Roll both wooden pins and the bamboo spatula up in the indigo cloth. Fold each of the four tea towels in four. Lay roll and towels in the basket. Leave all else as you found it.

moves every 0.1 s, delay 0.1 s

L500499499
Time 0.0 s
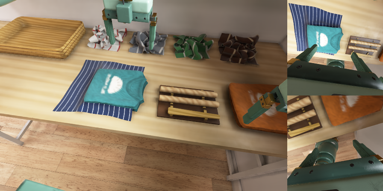C554 R577578283500600501597501476110e631537235 L492563342500600500597500476110e425520315 E513553

E510497
R500499499 E535488
E568477
E595468
E608463
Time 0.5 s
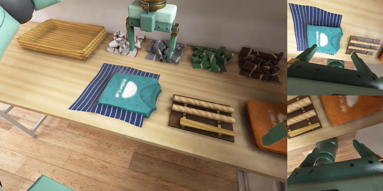C550 R585580267500600501591501459110e630538211 L513564341500600500591500459110e442521326 E523550

E601466
E576474
hold
R499500500
hold
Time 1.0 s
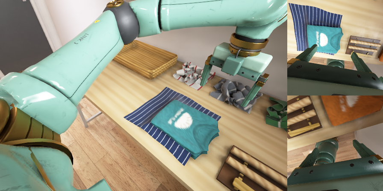C542 R593583225500600501566501424110e610541156 L559567323500600500566500424110e488524339 E548541

hold
hold
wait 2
B500502500
B500509501
R499499500 L499500501 B499520503
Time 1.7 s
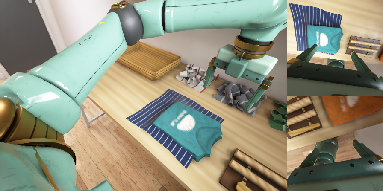C542 R593583225500600501565501424110e609541154 L560567322500600500565500424110e489524339 E549541

B499530505
B499539506
B498547507
B498553508
B498559509
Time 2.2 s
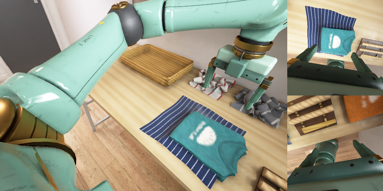C542 R593583224500600501565501424110e611541152 L560568322500600501565500424110e491524337 E549541

B497560509
B497560509
B498559509
B498555508
B498549507
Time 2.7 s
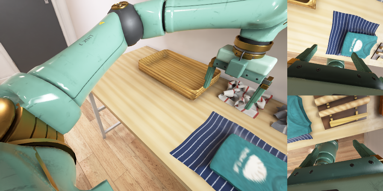C542 R593583224500600501565500424110e611541152 L560567322500600500565500424110e492524336 E549541

B498541506
B499531505
B500521503
B500510501
hold
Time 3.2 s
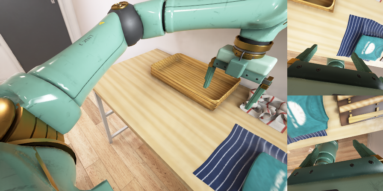C542 R593583224500600500565500424110e610541153 L560568322500600500565500424110e490524338 E549541

hold
hold
hold
E496501
E477507
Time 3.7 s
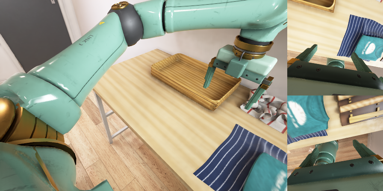C542 R593583224500600501565500424110e609541154 L560568322500600500565500424110e489524339 E549541

E446516
E413525
E387532
E376535
E383534
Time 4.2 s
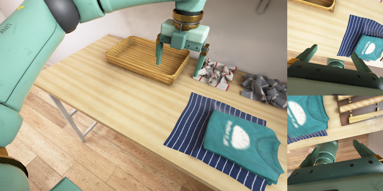C548 R587581262500600501589501454110e628539203 L519565339500600500589500454110e447522328 E526548

E406527
E441517
hold
hold
hold
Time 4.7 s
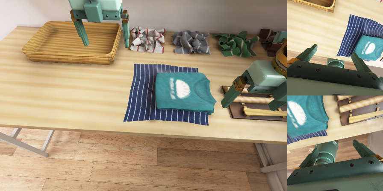C555 R567578295499600500600501493110e628536258 L473562340500600500600500492110e412519302 E503554

hold
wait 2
R499502505500507500497 L503505499500507500500
R499504510500515500494 L506512499500515500500
R499505513500517500500 L507515500500517500500
R499505512500517500497 L506513500500516500500
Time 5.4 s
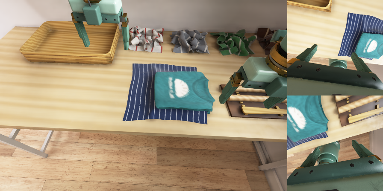C555 R566579298499600500598501482104e627537260 L474565340500600500598500482110e412522302 E503554

R499505511500517500500 L506512499500517500500
R499505512501517500496 L507514499500517500500
R499505512501516500500 L507514499500516500500
R499504512500516500497 L506513499500516500500
R499504512500517499500 L507513499501517499500
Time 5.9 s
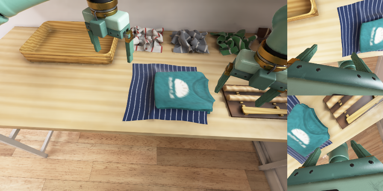C555 R565582305499600500587501451097e624540263 L478573339500600500588500452110e415529304 E503554

R498505512501517499497 L507514500501517499500
R498505512501516500500 L506514500500517500500
R499505512500516500497 L507513499500516500500
R499505512500517500500 L507513499500516500500e507518502
R499505512501517500497 L506514499500516500500
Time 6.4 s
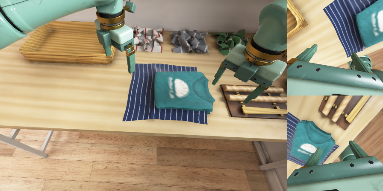C555 R565585312500600500567500426088e621542268 L482581339500600500567500426110e418538305 E503554

R499505512501516500500 L507515499500517500500
R499504512501516500497 L507514499501517500500
R498504512500517500500 L507513499500517500500
R498505512500517500496 L506513499500517500500
R499505512501516500500 L506514500500516500500
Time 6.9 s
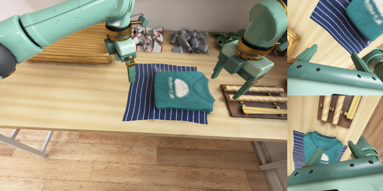C555 R564588319500600500540500408082e618545271 L486588339500600500539500408110e422546305 E503554

R499505511501516500497 L507514499500516500500
R499505511500517500500 L507513499501517500500
R499505512500517500497e492509506 L506513499501517500500
R499504512501517500500 L506514499500516500500
R499504511501516500500 L507513499500515500500
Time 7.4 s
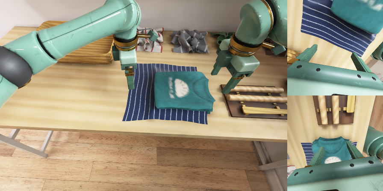C555 R564591326500600499508499400072e614548275 L489596339500600500508500400110e426554305 E503554

R499502507500509499500 L504508500500509500500
hold
R500499500501500500500
hold
R500500499 L500499499
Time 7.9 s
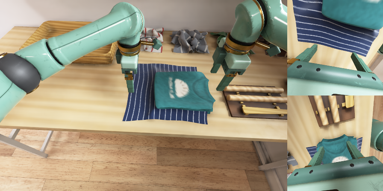C555 R564593329500600500493500400072e612550277 L491600339500600500493500400110e428557304 E503554

R499501499500500500503 L500500499
R499505500 L501505499
R499511501 L503511499
R499514501 L503513498500501500500e504513496
R498513501500500500503 L502513498
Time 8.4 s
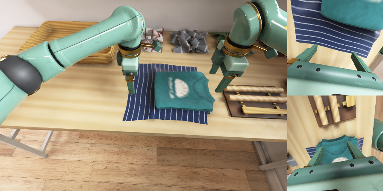C555 R563595329500600500493500400075e612551276 L492603339500600500494500400110e429559304 E503554

R498513501 L502513498
R498512501 L503513499
R499507500 L502508499
hold
hold
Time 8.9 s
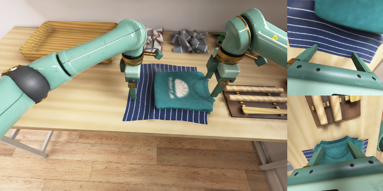C555 R563602330500600500493500400078e611555276 L493610338500600500493500400110e430564302 E503554

hold
hold
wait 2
R499499499 L499498499
hold
R500499499
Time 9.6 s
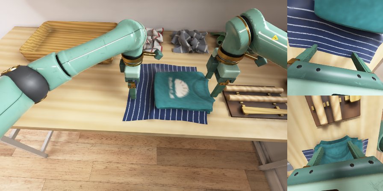C555 R563602330500600500493500400078e611555276 L493609338500600500493500400110e430564302 E503554

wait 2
R500500500
R500502500
R500503499
R500503499
R500504500
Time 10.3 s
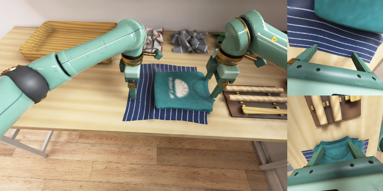C555 R563603330500600500493500400078e611555276 L493609338500600500493500400110e430564302 E503554

R500504500
R500499499
hold
hold
hold
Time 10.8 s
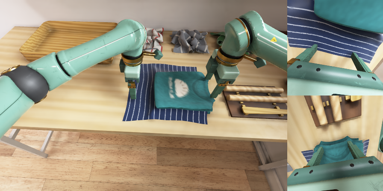C555 R563603330500600500493500400078e611556276 L493609338500600500493500400110e430564302 E503554

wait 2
R499500499
L500501500
L500502500
L500502499
L500502499
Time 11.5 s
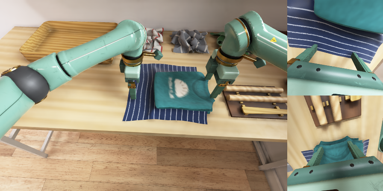C555 R563603330500600500493500400078e611556276 L493610338500600500493500400110e430565302 E503554

L500503500
L500503500
L500502499
L499502499
L499503500
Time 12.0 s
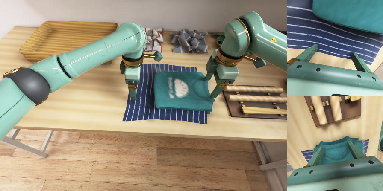C555 R563603330500600500493500400078e611556276 L493612338500600500493500400110e430566301 E503554

L500503500
L500502499
L500502499
L500503500
L500499500
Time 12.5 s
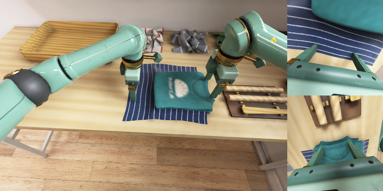C555 R563604330500600500493500400078e611556276 L493613339500600500493500400110e430566301 E503554

L500499499
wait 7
R500501500
hold
hold
R500502500
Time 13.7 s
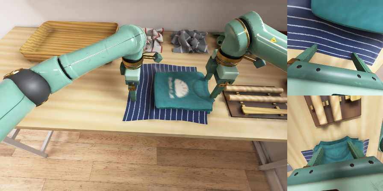C555 R563604330500600500493500400078e611556276 L493613338500600500493500400110e430566301 E503554

hold
hold
L500500500
R500501499
hold
hold
hold
L500501500
L500502500
R500502500 L500504499
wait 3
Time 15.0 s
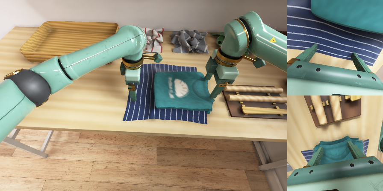C555 R563604330500600500493500400078e611556276 L493613339500600501493501400110e430566301 E503554

hold
L500504499
L498504499
L494504499
L491504499
L489504499
L488504499
L487504499
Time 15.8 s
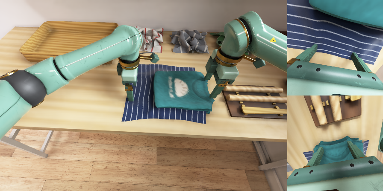C555 R562604330500600500493500400078e611556277 L490613338501600501493501400110e427567301 E503554

L487504500
L487505500
L487504499
L487504499
L487505500
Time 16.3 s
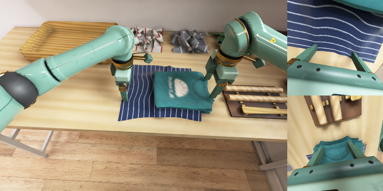C555 R562604330500600500493500400078e611556276 L484613338501600500492500400110e422567300 E503554

L487505500
R501502499 L489505499
hold
R500502500
hold
